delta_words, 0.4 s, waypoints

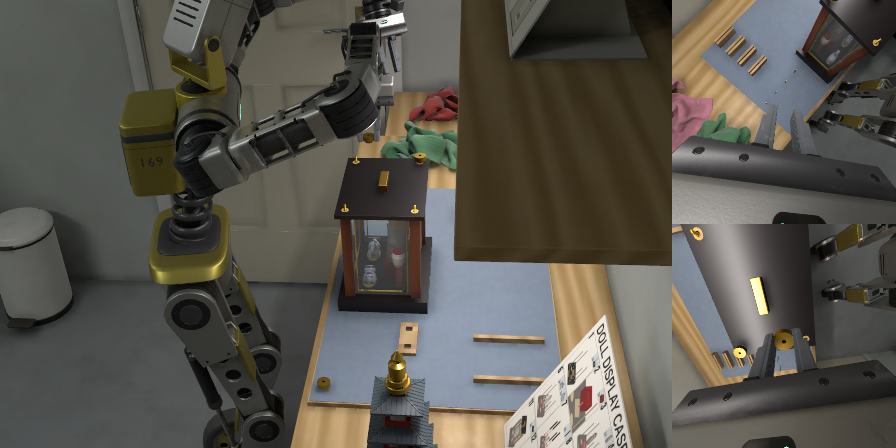R 17 840 1654, 0 100 -4, -100 0 7, 23. L 81 830 1978, 19 87 -46, -92 0 -38, 20. Base. Camera 1186, -3 54 84, 100 6 0

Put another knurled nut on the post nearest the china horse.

R left 25 down 34 away 51 tipaway 2 ccw 17 close 23 L right 0
